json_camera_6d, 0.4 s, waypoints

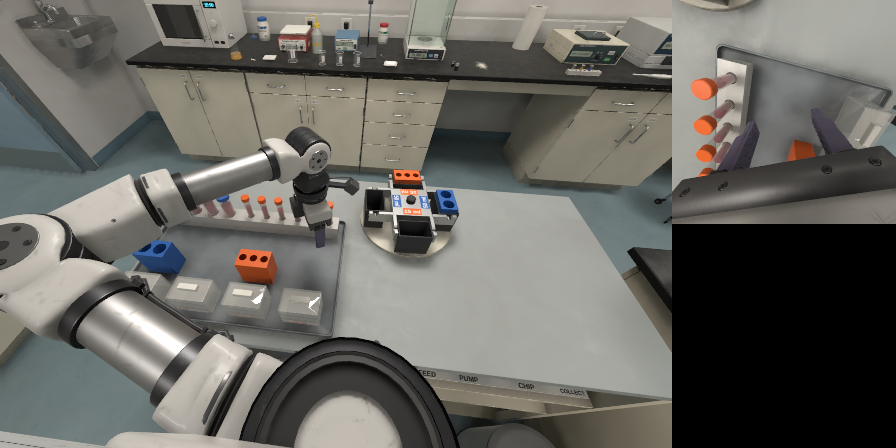R -50 16 620, 0 64 77, 35 72 -60, 68. Base. Head 6 50. Camera 611, 0 -64 -77
{"arm": {"position": [-0.050, 0.016, 0.620], "rotation": [0.938, -0.266, 0.223, 0.348, 0.722, -0.599], "gripper": 0.068}, "base": [0.000, 0.000, 0.000], "head": [0.105, 0.874]}

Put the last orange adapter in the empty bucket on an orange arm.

{"arm": {"position": [-0.196, 0.062, 0.591], "rotation": [0.994, 0.084, -0.073, -0.111, 0.763, -0.636], "gripper": 0.068}, "base": [0.000, 0.000, 0.000], "head": [0.105, 0.874]}
